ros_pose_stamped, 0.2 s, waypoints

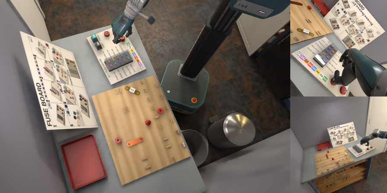R 236 -462 101, 0 -1 -100, 87 -50 1, 19, tips 17 23 107, 17 71 107, 6 43 74, -10 40 66, -21 39 59. Base. Camera 796 -244 1045, -32 -2 -95, -31 95 8
pose: {position: {x: 0.2365, y: -0.4617, z: 0.1010}, orientation: {x: 0.866, y: 0.500, z: 0.000, w: 0.004}}
gripper: {position: 0.0193}
thumb: {thumb_x: 0.0171, thumb_y: 0.0227, thumb_z: 0.1067}
index: {index_x: 0.0169, index_y: 0.0708, index_z: 0.1075}
middle: {middle_x: 0.0061, middle_y: 0.0432, middle_z: 0.0737}
ring: {ring_x: -0.0102, ring_y: 0.0399, ring_z: 0.0658}
little: {little_x: -0.0213, little_y: 0.0389, little_z: 0.0594}
base: {forward: 0.0000, left: 0.0000, turn_left: 0.000}

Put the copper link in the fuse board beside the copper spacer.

pose: {position: {x: 0.2853, y: -0.4377, z: 0.1016}, orientation: {x: 0.834, y: 0.552, z: 0.001, w: 0.003}}
gripper: {position: 0.0199}
thumb: {thumb_x: 0.0171, thumb_y: 0.0221, thumb_z: 0.1071}
middle: {middle_x: 0.0061, middle_y: 0.0439, middle_z: 0.0729}
ring: {ring_x: -0.0103, ring_y: 0.0408, ring_z: 0.0649}
little: {little_x: -0.0209, little_y: 0.0388, little_z: 0.0595}
base: {forward: -0.0004, left: 0.0001, turn_left: 0.001}
